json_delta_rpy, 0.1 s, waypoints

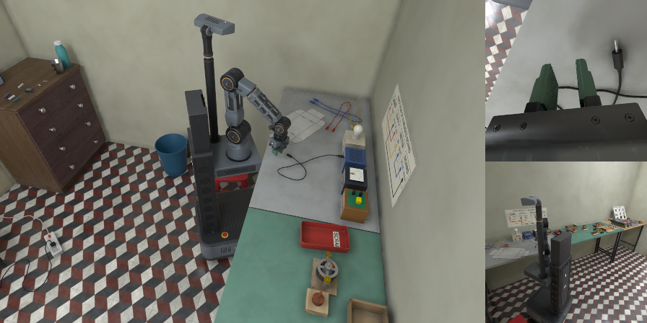R 243 -158 65, -3 8 -100, 93 36 0, 26. Base. Camera -233 -1352 1195, 17 71 -69, 97 -22 1

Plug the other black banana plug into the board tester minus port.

{"arm": {"position": {"x": 0.6, "y": 0.0, "z": -0.4}, "rotation": {"roll": 0.0, "pitch": 0.1, "yaw": 0.0}}, "base": {"forward": 65.7, "left": 0.0, "turn_left": 0.0}}
